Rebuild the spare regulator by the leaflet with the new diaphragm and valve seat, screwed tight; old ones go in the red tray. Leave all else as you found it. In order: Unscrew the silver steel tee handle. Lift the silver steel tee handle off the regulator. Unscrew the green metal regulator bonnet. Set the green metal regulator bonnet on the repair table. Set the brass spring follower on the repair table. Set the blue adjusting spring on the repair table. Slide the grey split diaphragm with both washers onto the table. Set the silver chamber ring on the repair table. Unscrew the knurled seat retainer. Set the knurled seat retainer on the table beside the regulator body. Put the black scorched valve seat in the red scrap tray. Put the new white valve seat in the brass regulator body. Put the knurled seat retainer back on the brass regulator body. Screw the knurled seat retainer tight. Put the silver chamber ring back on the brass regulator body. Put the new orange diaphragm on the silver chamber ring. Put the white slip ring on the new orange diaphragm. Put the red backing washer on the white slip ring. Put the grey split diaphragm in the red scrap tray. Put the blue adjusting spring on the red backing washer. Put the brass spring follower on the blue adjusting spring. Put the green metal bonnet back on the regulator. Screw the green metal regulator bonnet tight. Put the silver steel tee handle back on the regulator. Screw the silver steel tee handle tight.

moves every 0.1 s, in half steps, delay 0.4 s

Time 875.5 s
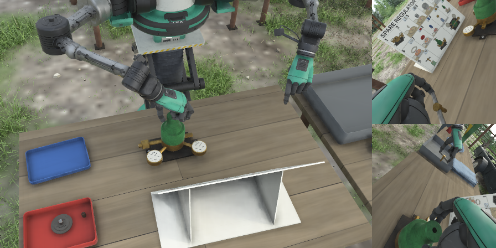C550 R499706428500600499592501540046t515516624i523577625m506577625r490540566l478539560e417666467 L597710464500600500531500595043t515492625i515415625m506455563r490457556l478458551e622677568

hold
R498500502500500500500
hold
Rt500505500i500495500m500496500
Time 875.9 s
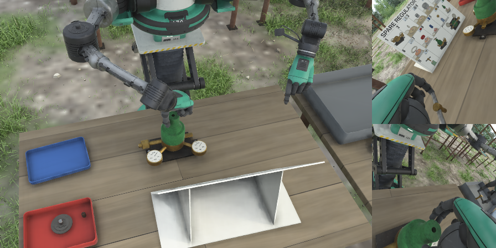C550 R500706429501600500555500583046t515516624i523577625m506577625r490540566l479539560e431665464 L598711464500600500531500595043t515492625i515415625m506455563r490457556l478458551e621676568

Rm500495500
Rt500505500i500495500m500495500
Rt500504500i500495500m500495500
Rt500499500i500495500m500495500
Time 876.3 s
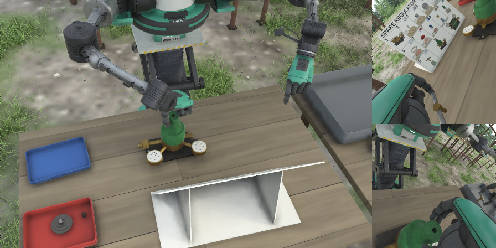C550 R499706429501600500555500584046t515516624i523577625m506577625r490540566l479539560e431665464 L597710464500600500531500595043t515492625i515415625m506455563r490457556l478458551e621676568

Ri500499500m500495500
Rt500504499i500497499m500499499
Rt501519496i499491498m500493497r500501498l500500498
Rt502527493i499486497m499489496r500500497
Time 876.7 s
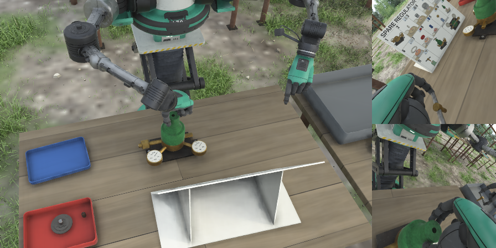C550 R499706429501600500555500583035t515521625i524571626m506571625r490540566l479539560e431665464 L597710464500600500531500595043t515492625i515415625m506455563r490457556l478458551e621676568

Rm499489496r500500497l501500497
R500498500500514500500i498485496m499488496r500500497
R500500500500550502500r500500497l501501497
R498500500500582500500t503526493m500488496r500500497e416498520
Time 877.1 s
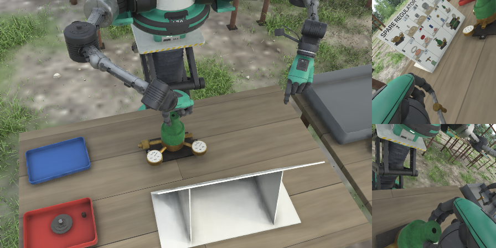C550 R499707429501600500555500583032t515522624i524570626m506569625r490540564l479539558e431665464 L597711464500600500531500595043t515492625i515415625m506455563r490457556l478458551e621676568

R498500500500594500500t504530490i498484495m500487495r500500497l500500498
R498500502500596500500t505533488i498482494m500485494r500501497l500500498e414488534
R500500502500596500500t505535488i497481494m500484494l500500498
R500500502500596498500r500501498l500501498e436476537
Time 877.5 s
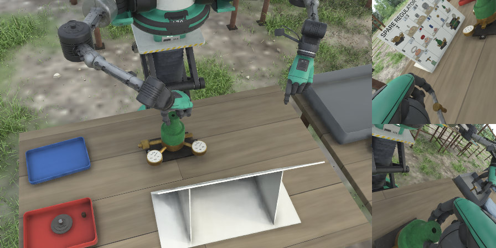C550 R499707429500600500579500561031t514522624i524569626m506568625r490540561l479540555e422665466 L597711464500600500531500595043t515492625i515415625m506455563r490457556l478458551e621676568

R499500504498594498500t506535488r500501498
R499500504498590500500
R499502504500590500500
R501502504500592500500t508535487r500502499l500501499e505462507
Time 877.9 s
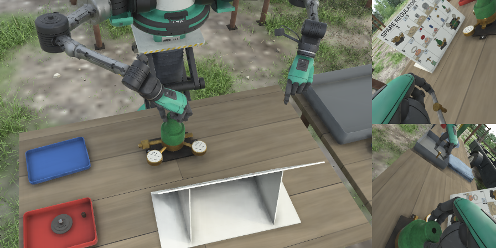C550 R499707428500600500600500494031t513522624i524569625m507568625r490541558l479540552e406661473 L597710464500600500531500595043t515492625i515415625m506455563r490457556l478458551e621676568

R501502504500594500500
R501502504500586500500
R502500502500552500500
R504500503500518502500
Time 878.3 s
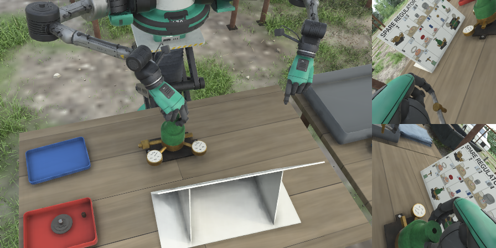C550 R499707428500600500574500433031t512523624i524569625m507568625r490542556l478541551e402655477 L597711464500600500531500595043t515492625i515415625m506455563r490457556l478458551e621676568

hold
hold
R504502503500510500500
R504502503500520500500
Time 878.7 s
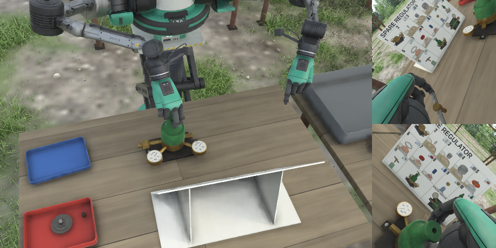C550 R499707428501600500541500409031t513523624i524569625m507568625r490543556l478541551e406651475 L597710464500600500531500595043t515492625i515415625m506455563r490457556l478458551e621676568

R504500503500526502500t509535487
R504500503500530502500e525486492
R504502503500534500500
R504502503500534500500
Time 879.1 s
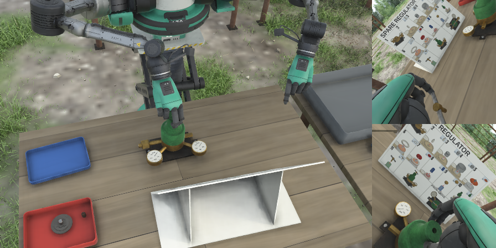C550 R499707428501600500535499406031t513523624i524569625m507568625r490543556l478541551e408651475 L597710464500600500531500595043t515492625i515415625m506455563r490457556l478458551e621676568

R504500503500534502500
R504500503502534502500e534484491
R504502501502536500500
R504502503500534500500t513535487m498483493
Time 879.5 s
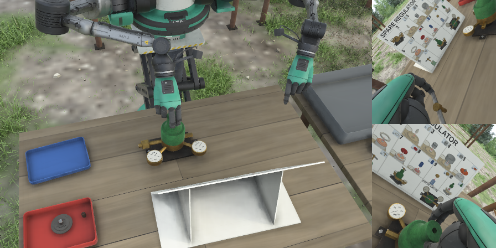C550 R499707429501600500512499401031t512523624i524569625m507568625r490543556l478541551e412648473 L597710464500600500531500595043t515492625i515415625m506455563r490457556l478458551e621676568

R502500502500526502500
R502500502500518502500
R502500502500514500500t516535487
R502500502502514500500
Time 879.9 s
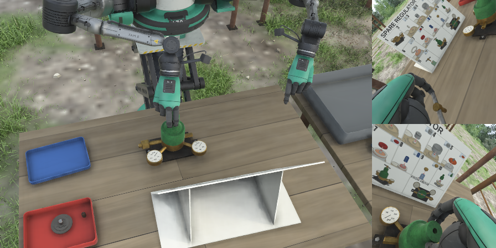C550 R499707429501600500488500401030t509523624i524568625m507569625r490543556l478541551e419646471 L597710464500600500531500595043t515492625i515415625m506455563r490457556l478458551e621676568

R502500502502514500500
R502500502500514500500t517535487
R502500502500514502500
R502500502502514502500
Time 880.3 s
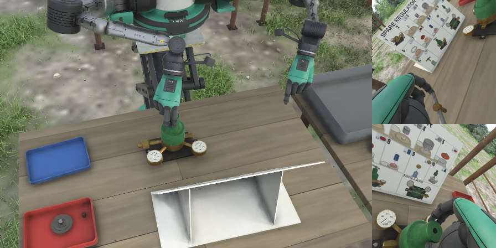C550 R499707429501600500478500403030t510523624i524568625m505569625r490543556l478541551e421646471 L597710464500600500531500595043t515492625i515415625m506455563r490457556l478458551e621676568

R500500500500500500500
Rt518535486
hold
hold
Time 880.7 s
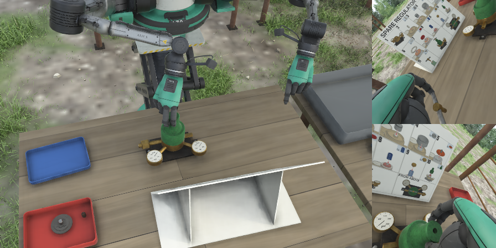C550 R499707429500600500470500405030t510523624i524568625m505569625r490543556l478541551e424646470 L597710464500600500531500595043t515492625i515415625m506455563r490457556l478458551e621676568

hold
Rt515534487
Rt509517496i498491497m500492497
Rt500499500i500501500m500499500
Rm500501500
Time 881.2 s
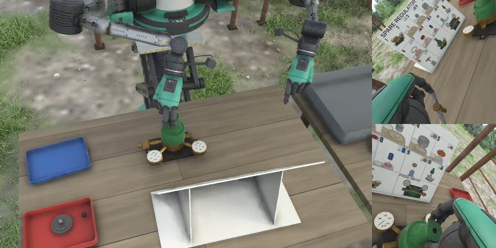C550 R499707429501600499473499404031t511523624i524568625m505569625r490543556l478541551e422646470 L597710464500600500531500595043t515492625i515415625m506455563r490457556l478458551e621676568

Rt501499500i500502500m500502500
Rt502499500i500502500m500502500
Rt502498500i500503500m500503500
Rt503492500i500508500m500508500r500499502l500499501
Rt503490500i499511500m500511500r500498506l501498505
R500498502t503493500m501508500r500498504l500499504
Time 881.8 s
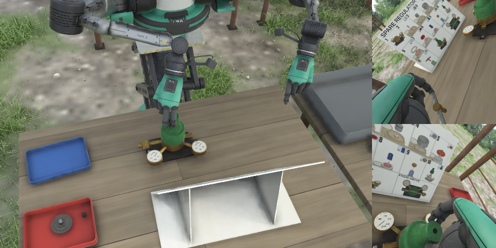C550 R499707429501600499472499404036t510520624i524571625m505572625r490543556l478541551e423646470 L597710464500600500531500595043t515492625i515415625m506455563r490457556l478458551e621676568

Rr500497504l500499503
Rt501500500i500501500r500498504l500500502
R500500500
Rl501500502
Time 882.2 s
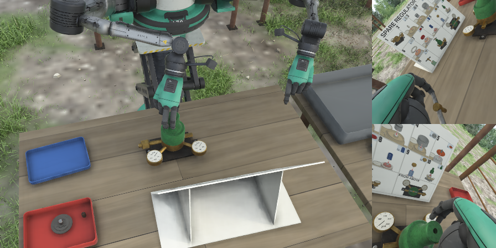C550 R499707429501600499472500404055t514511624i524581625m506582625r490541560l478540555e423646470 L597711464500600500531500595043t515492625i515415625m506455563r490457556l478458551e621676568

Rr500500502
Rl500500502
Rr500501501l500500502
hold
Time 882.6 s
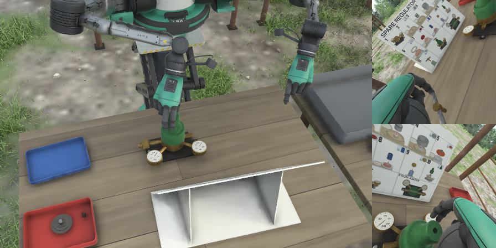C550 R499707429501600499472499404056t515511624i524582625m506583625r490539565l479539557e423646470 L597710464500600500531500595043t515492625i515415625m506455563r490457556l478458551e621676568

R500486500
R500464500
R492436501
R480412499e481470519
R446422498500492500500e445480530 L488494498500502500500
R404456496500478500500e397510544 L473488492500506500500
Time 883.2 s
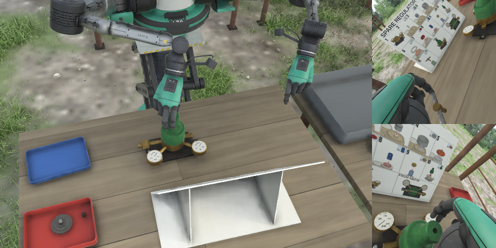C550 R499705429501600499471500404056t515511624i524582625m506583625r490540566l479539559e423645471 L597711464500600500531500595043t515492625i515415625m506455563r490457556l478458551e621676568

R376486494502470500500e373540554 L448478480500514500500
R370498493502470500500e377552565 L423466471500520500500
R370500493500472502500e390556575 L406460464500524500500
R373500496500474502500 L399458461500528500500
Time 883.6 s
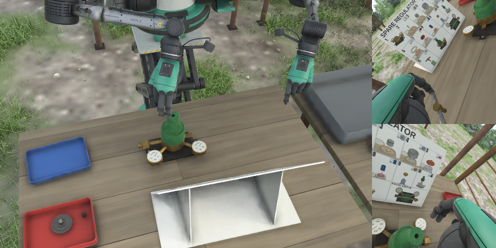C550 R491689429501600499476499403056t515511624i524582625m506583625r490540566l479539559e410642477 L596710463500600500532500595043t515492625i515415625m506455563r490457556l478458551e621677566

R373498496500474502500 L395454458500530500500
R372500493502472502500 L391452458500528500500
R374498494502474500500 L389452458498528500500
R380498495500476500500 L391454460498530500500e451482406
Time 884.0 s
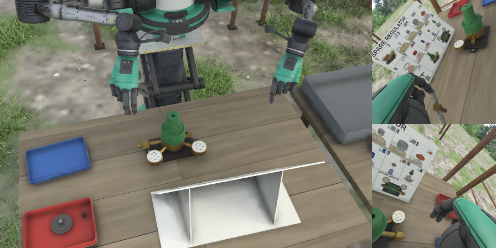C550 R463689427500600499498499400056t515511624i524582625m506583625r490540566l479539559e385655493 L579703457500600500547500588043t515492625i515415625m506455563r490457556l478458551e619678550

R400498496500478502500 L391456460500530500500e443476409
R428500498500484502500 L391456460500530500500e434472412
R460500498500492502500 L389462460498532502500
R484498500 L387472457498532502500
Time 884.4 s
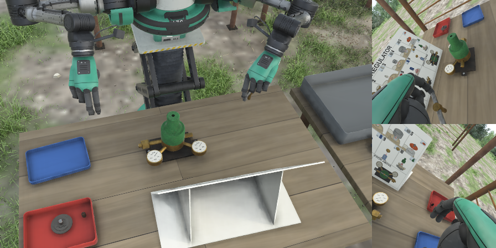C550 R436688426500600500517500401056t515511624i524582625m506583625r490540566l479539559e374669509 L555693448500600500565500576043t515492625i515415625m506455563r490457556l478458551e610677529

R498498500 L385484459500534500500
R500500500500500500500 L384498461498534500500
L390512464498534502500
L401522470498532502500
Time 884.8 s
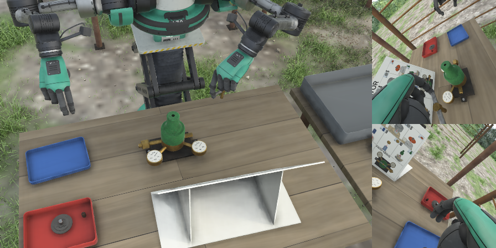C550 R422689426500600500527500404056t515511624i524582625m506583625r490540566l479539559e372673514 L531685439500600500581500558043t515492625i515415625m506455563r490457556l478458551e593672510

L430530478498524502500
L467536489e475508492
L492530497
L502514500
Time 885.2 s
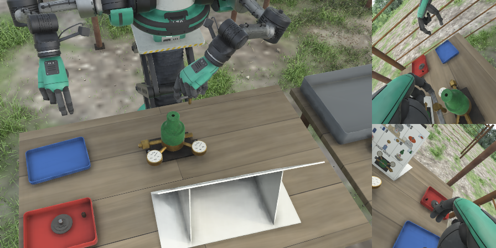C550 R422689425500600500527500404056t515511624i524582625m506583625r490540566l479539559e372673514 L507685431500600501593499536043t515492625i515415625m506455563r490457556l478458551e571670498

R502498502
hold
hold
hold
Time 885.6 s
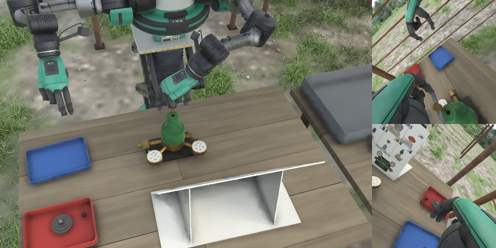C550 R422689425500600500527500404056t515511624i524582625m506583625r490540566l479539559e372672514 L499692428500600500596500528043t515492625i515415625m506455563r490457556l478458551e568671497

hold
L504498503
hold
hold
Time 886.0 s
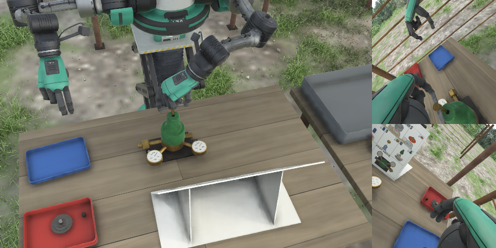C550 R422689426500600500527500404056t515511624i524582625m506583625r490540566l479539559e372672514 L499692428500600500596500529043t515492625i515415625m506455563r490457556l478458551e568671497

hold
L500502500
L498506500
L498510502
L500508502
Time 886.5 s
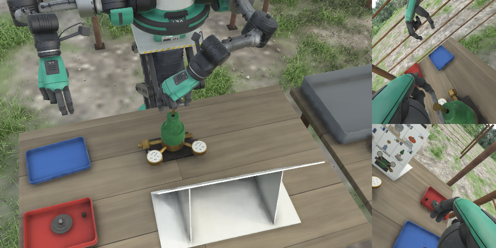C550 R422688426500600500527500404056t515511624i524582625m506583625r490540566l479539559e372672514 L500692428500600500596500529043t515492625i515415625m506455563r490457556l478458551e569671497

Lt499487499
L500502500
hold
L500502500
